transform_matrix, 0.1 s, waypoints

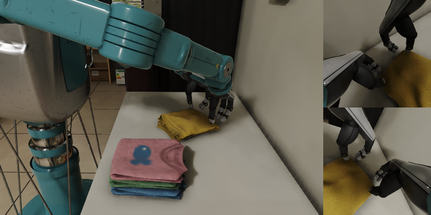R 588 -46 780, -13 3 -99, 72 69 -7, 26, tips 15 26 124, 21 67 125, 4 67 125. L 535 49 781, -4 -13 -99, -97 -22 7, 24, tips 15 -27 124, 21 -66 125, 4 -66 125. Base. Camera 421 -729 1152, -2 90 -44, 100 2 0
right matrix: -0.682 0.720 -0.131 0.588 0.722 0.691 0.034 -0.046 0.115 -0.071 -0.991 0.780; gripper: 0.026; thumb: 0.015 0.026 0.124; index: 0.021 0.067 0.125; middle: 0.004 0.067 0.125
left matrix: 0.229 -0.972 -0.043 0.535 -0.966 -0.222 -0.133 0.049 0.120 0.072 -0.990 0.781; gripper: 0.024; thumb: 0.015 -0.027 0.124; index: 0.021 -0.066 0.125; middle: 0.004 -0.066 0.125
base: 0.000 0.000 0.000

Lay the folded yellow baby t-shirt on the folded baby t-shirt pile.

right matrix: -0.679 0.723 -0.129 0.588 0.725 0.687 0.033 -0.046 0.113 -0.071 -0.991 0.775
left matrix: 0.229 -0.973 -0.042 0.535 -0.966 -0.222 -0.134 0.048 0.121 0.071 -0.990 0.775; thumb: 0.015 -0.028 0.124; index: 0.021 -0.066 0.126
base: 0.000 0.001 0.000
